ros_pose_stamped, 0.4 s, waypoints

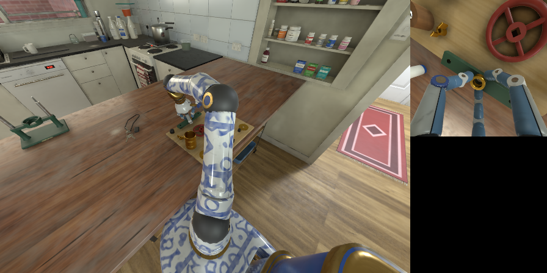R 507 -311 45, 1 -32 -95, 0 95 -32, 27, tips 0 -19 145, 19 9 145, -21 12 146. Base. Head -46 46. Camera -4 93 555, 48 -50 -72, -72 -69 0
pose: {position: {x: 0.5068, y: -0.3112, z: 0.0450}, orientation: {x: 0.000, y: 0.987, z: -0.161, w: 0.004}}
gripper: {position: 0.0269}
thumb: {thumb_x: 0.0000, thumb_y: -0.0194, thumb_z: 0.1448}
index: {index_x: 0.0187, index_y: 0.0093, index_z: 0.1451}
middle: {middle_x: -0.0209, middle_y: 0.0118, middle_z: 0.1457}
base: {forward: 0.0000, left: 0.0000, turn_left: 0.000}
head: {pan: -0.807, tilt: 0.798}

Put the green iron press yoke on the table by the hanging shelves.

pose: {position: {x: 0.5071, y: -0.3108, z: 0.0825}, orientation: {x: 0.000, y: 0.987, z: -0.161, w: 0.004}}
gripper: {position: 0.0118}
thumb: {thumb_x: 0.0000, thumb_y: 0.0014, thumb_z: 0.1335}
index: {index_x: -0.0106, index_y: -0.0041, index_z: 0.1258}
middle: {middle_x: 0.0101, middle_y: -0.0058, middle_z: 0.1253}
base: {forward: 0.0002, left: 0.0000, turn_left: 0.000}
head: {pan: -0.804, tilt: 0.798}
